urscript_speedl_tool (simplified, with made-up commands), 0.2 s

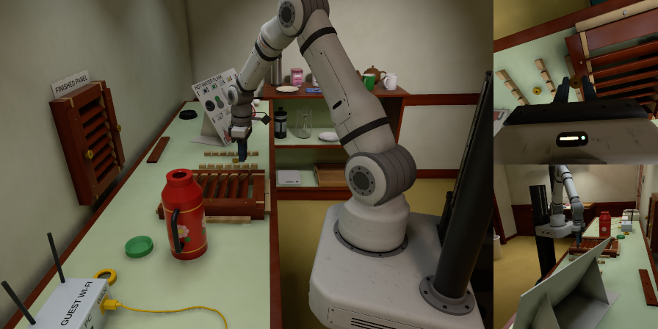R -30 507 1088, 0 100 1, -23 1 -97, 25. Base. Camera 1401, -1 44 90, 100 3 0

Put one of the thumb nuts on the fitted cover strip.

speedl(in_tool([-0.026, 0.138, -0.012, 0.01, 0.00, -0.72]), a=5)
rq_move(255)
set_base([0.000, 0.000, 0.00])
